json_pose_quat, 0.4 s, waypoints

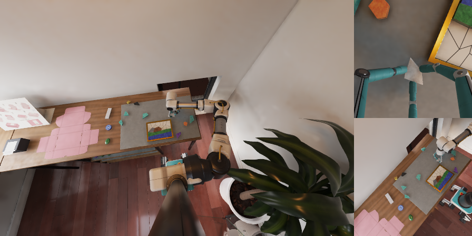R 538 -58 914, -2 0 -100, 18 98 0, 27, tips 0 -19 199, 18 10 199, -17 10 199. Base. Camera 37 -18 1970, 40 -6 -92, -17 -99 0
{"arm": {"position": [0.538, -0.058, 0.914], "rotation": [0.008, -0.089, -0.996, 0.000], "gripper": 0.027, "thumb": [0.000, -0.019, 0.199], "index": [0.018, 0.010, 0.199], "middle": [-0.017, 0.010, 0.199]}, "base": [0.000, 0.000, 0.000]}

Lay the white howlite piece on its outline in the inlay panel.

{"arm": {"position": [0.482, 0.078, 0.924], "rotation": [0.053, 0.195, -0.979, -0.011], "gripper": 0.012, "thumb": [0.000, -0.010, 0.196], "index": [0.004, 0.002, 0.194], "middle": [-0.004, 0.003, 0.194]}}
